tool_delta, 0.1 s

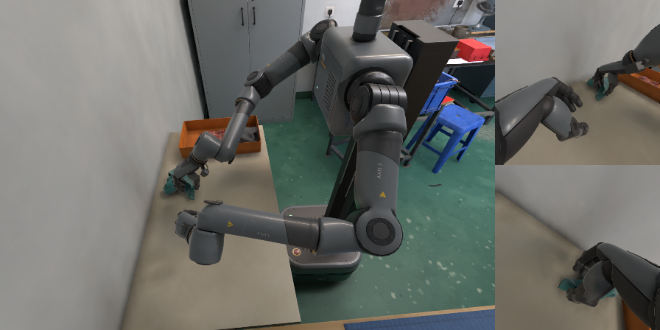R -255 706 587, 2 100 0, -100 2 1, 36, tips 17 21 123, 26 74 124, 6 73 125, -15 73 121. L -175 641 408, 19 76 62, 96 -2 -27, 33, tips 17 -22 124, 26 -71 125, 6 -71 125, -15 -72 121. Base. Camera 780, -3 71 70, 100 4 0

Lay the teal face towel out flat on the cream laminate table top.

R500501507500500500501t500500500i500501500m500499500r500501500 L500500500500500500501t500501500i500500500r500501500 B500500500
